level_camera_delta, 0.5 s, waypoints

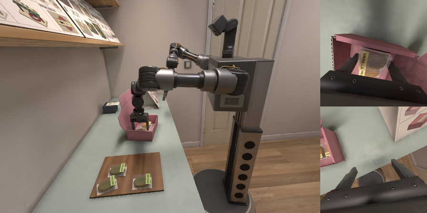R 20 391 1183, -25 97 5, 17 0 98, 99. L -150 504 847, 0 100 0, -99 0 14, 81. Base. Camera 552, -2 37 93, 100 5 0

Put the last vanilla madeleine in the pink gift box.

R500500500 L500527500500500501514
